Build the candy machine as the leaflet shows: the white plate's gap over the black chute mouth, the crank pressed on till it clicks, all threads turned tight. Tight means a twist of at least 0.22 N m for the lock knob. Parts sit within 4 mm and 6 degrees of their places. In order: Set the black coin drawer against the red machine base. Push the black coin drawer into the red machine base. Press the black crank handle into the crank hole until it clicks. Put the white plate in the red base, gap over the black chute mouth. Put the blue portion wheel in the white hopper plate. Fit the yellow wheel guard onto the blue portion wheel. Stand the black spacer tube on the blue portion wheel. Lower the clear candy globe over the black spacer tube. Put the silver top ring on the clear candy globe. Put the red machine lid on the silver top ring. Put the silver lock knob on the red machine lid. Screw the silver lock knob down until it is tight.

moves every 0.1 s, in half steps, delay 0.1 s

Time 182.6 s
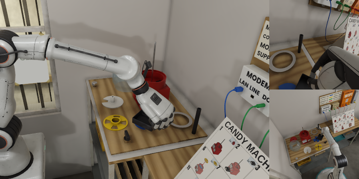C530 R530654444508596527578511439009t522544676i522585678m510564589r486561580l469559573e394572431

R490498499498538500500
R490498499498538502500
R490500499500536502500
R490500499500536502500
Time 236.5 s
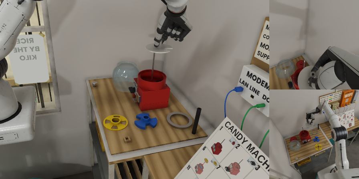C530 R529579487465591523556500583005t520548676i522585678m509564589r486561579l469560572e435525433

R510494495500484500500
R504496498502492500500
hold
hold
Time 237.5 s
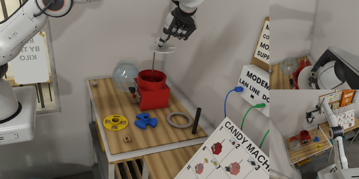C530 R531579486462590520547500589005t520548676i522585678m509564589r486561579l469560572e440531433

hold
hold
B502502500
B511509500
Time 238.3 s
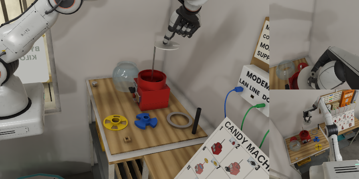C530 R540579499462590520546500589005t522548676i522585678m509564589r486561579l469560572e449531446

B517514500
hold
hold
hold
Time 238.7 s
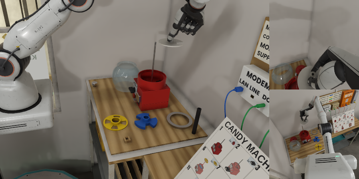C530 R542578503462590519546501589005t522548676i522585678m509564589r486561579l469560572e452531451

hold
Rt501514496
hold
R498498498
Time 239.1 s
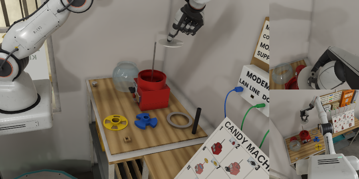C530 R542579504462590519546500589005t521548676i522585678m509564589r486561579l469560572e453531451

hold
hold
hold
R480498509
R461500520
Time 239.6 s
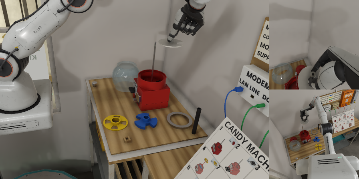C530 R542579504462590520546500589005t521548676i522585678m509564589r486561579l469560572e451530451

R440498531
R432498536
R442500531
R457500522
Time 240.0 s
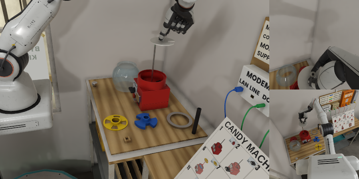C530 R530579511462590520546500589005t521548676i522585678m509564589r486561579l469560572e439519453

R478498509
R492498502
hold
hold
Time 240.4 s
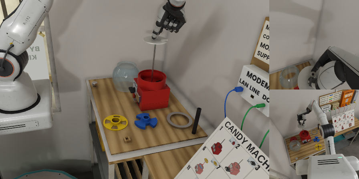C530 R526579513462590519546500589005t521548676i522585678m509564589r486561579l469560572e437517453

R498498498
R498500498
R498504498502500502500
R498506500
R498506500500500500500
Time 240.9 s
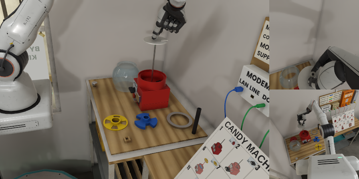C530 R526580513461590520546500589005t521548676i522585678m509564589r486561579l469560572e437518453

R498504500
R498506498
R498506498
R498504498
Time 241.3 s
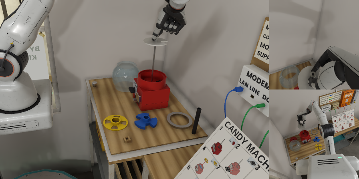C530 R526582513461590520546500589005t521548676i522585678m509564589r486561579l469560572e437518453

hold
hold
hold
R498504498
R498508498
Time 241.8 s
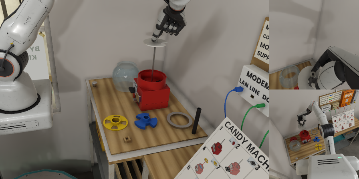C530 R526583513461590520546500589005t521548676i522585678m509564589r486561579l469560572e437518453

R498510498
R498506498
R498506498
R498504498
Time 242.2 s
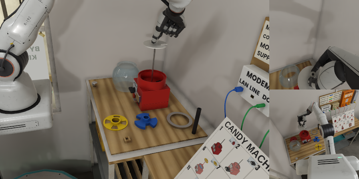C530 R526585513461590520546500589005t521548676i522585678m509564589r486561579l469560572e438518453

R496502500
hold
R498498498
hold
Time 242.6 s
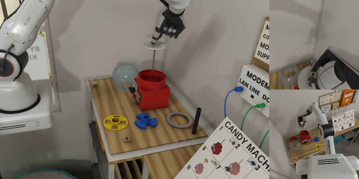C530 R526586513461590520546500589005t520548676i522585678m509564589r486561579l469560572e438518453

hold
hold
R498516500
R498534500500498500500
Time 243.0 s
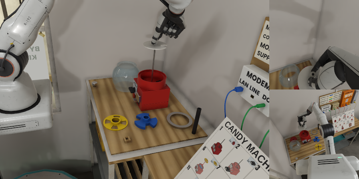C530 R526587513461590520546500589005t520548676i522585678m509564589r486561579l469560572e438518454

R498544500500490500500
R498546500500482500500
R498550502500476500500
R500556502500470500500
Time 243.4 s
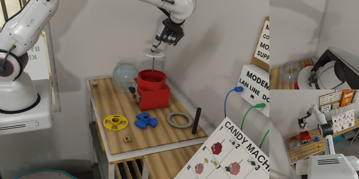C530 R526597513459590515535501594005t520548676i522585678m509564589r486561579l469560572e444523455

R500560504500468500500
R498560504500468500500
R498560502500468500500
R498560502500466500500
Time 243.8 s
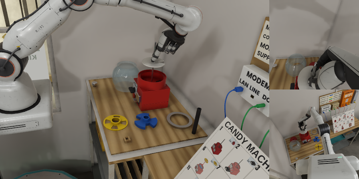C530 R526611513457590504511500599005t521548676i522584678m509564589r486561579l469560572e454534458

R498558504500468500500
R498550502500474500500
R498542502500480502500
R498536502500486500500
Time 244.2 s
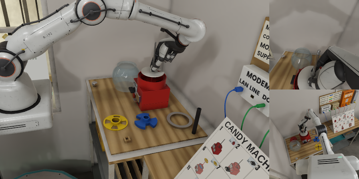C530 R526623513457590496491500600005t521548676i522584678m509564589r486561579l469560572e462546462

R498534500
R498532500500498500500
R498532500
R498532500
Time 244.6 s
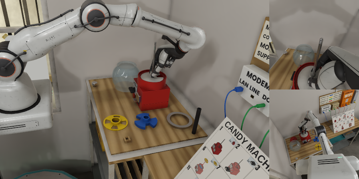C530 R526630513457590494487501599005t521547676i522584678m509564589r486561579l469560572e464550463

R498530500
R498524500
R498512500
hold
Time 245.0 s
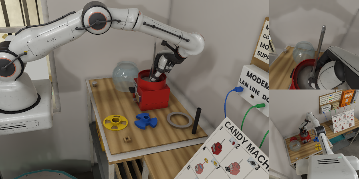C530 R526636514457590494487500599005t521547676i522584678m509564589r486561579l469560572e465552463

hold
Rt501507498i501493498
Rt499500500i500499500
Rt500499500i500501500
Rt500499500i500502500
R498500498t500499500i499503500
Rt500498500i499503500
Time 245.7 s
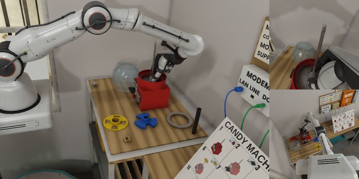C530 R526636514457590494487500599009t521544677i522586678m509564589r486561579l469560572e465552463

Rt500492500i499509500m500498506r500498505l501498504
Rt501490500i500509500m500499506l500498504
Rt501493500m500498511r500498510l501497508
Ri500503500m500500507r500498507l500499505
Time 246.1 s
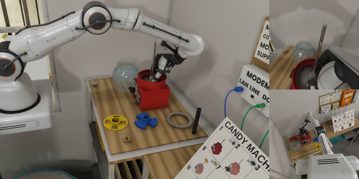C530 R526636514457590494487500599022t521535677i522596678m509562596r486559585l469557577e465552463

Rt500501500m499501506r500500505l500500504
Rt500501500m499500503r500500503l501500502
Rm500500503r500500503l501500502
Rm500500503l501500502
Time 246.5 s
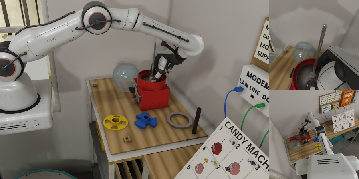C530 R526636514457590494487500599022t522536677i522597678m509562602r486558592l469557582e465552463

Rm500500503r500499502l500500502
Rm500500503
Rl501499501
R500494498500504500500l501499501
R502486498502510500500
R504478496502516500500
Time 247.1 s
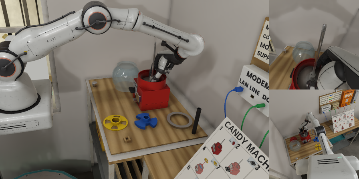C530 R526635514457590495490501599022t522536677i522597678m509562605r486557594l470556584e464550462

R504472496500520500500
R506470496500520500500
R506470496500522498500
R510476491500524498500
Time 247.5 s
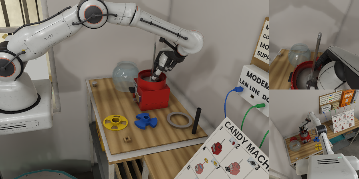C530 R528630513456590501504500600022t522536677i522597678m509562605r486557594l470556584e461543460

R511480485500528500500
R515484479500532500500
R519484475502534498500
R519484473502534498500
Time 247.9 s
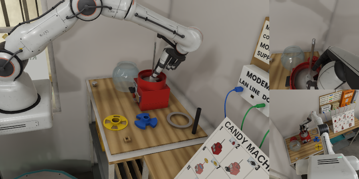C530 R531626511458590511526501597022t522536677i522597678m509562605r486557594l470556584e456536455

R519486475500536498500
R519486475500534498500
R517486477500532498500
R513488479500528498500
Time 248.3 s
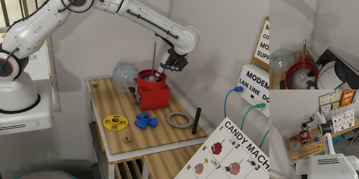C530 R536623506462590522550500587022t522536677i522597678m509562605r486557594l470556584e451529451

R507492486498520498500
R504494492498512498500
R502498498500504500500
hold
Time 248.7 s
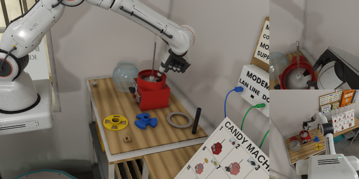C530 R538622504466590527562500579022t522536677i522597678m509562605r486557594l470556584e448526450

hold
hold
R490498505500506498500t500502500i500499500
R482502507500512498500t500506499i500495499m500500498r500501498l500500499
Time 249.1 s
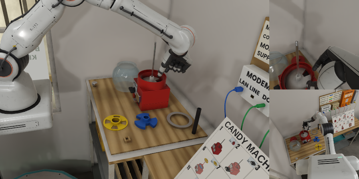C530 R538622504466590527562500579022t522536677i522597678m509562605r486557594l470556584e447525451

R475504511500520498500t500502500i500499500m499500500r500501500l500500501
R469508516500524500500t500499500r500500501l500500501
R467508518498526500500m500500501
R467510516498526498500i499500500
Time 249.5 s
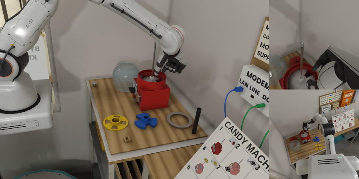C530 R533624507470590532573500568019t522538676i522596678m508562605r486557594l470556585e438518452

R471510514500524498500
R475514511500518498500
R482520509500512500500
R486526509500506500500
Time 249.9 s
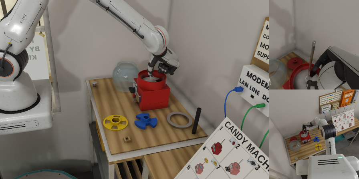C530 R528627510477591535583500555020t522537677i521596678m509562605r486557594l469556585e432514453

R490528509
R492528506
R494524504
R496520502
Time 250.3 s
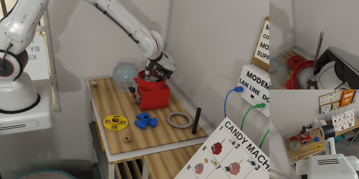C530 R526633512477591536584500554020t522537677i521596678m509562605r486557594l469556585e434515454

R496512500
hold
hold
hold
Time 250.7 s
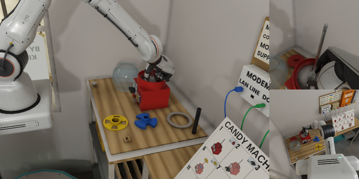C530 R526636513477591536584500554020t522537677i521596678m509562605r486557594l469556585e434516454

hold
Rt500503500i500498500
Rt500508500i501492500
Rt500512500i501488500
Rt500511500i501488500
Rt500501500i500498500
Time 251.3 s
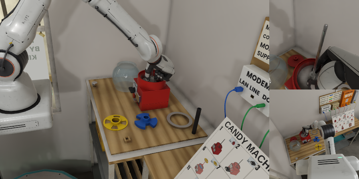C530 R526636513477591536584500554007t522546677i522587678m509562605r486557594l469556585e434516454

Rt500504498i500497498m500500498r500500498l501500498
Rt501510496i501491496m500499495r500500496l501500496
Rt501513496i502488496r500500496
Rm500500495r500500496l501501496
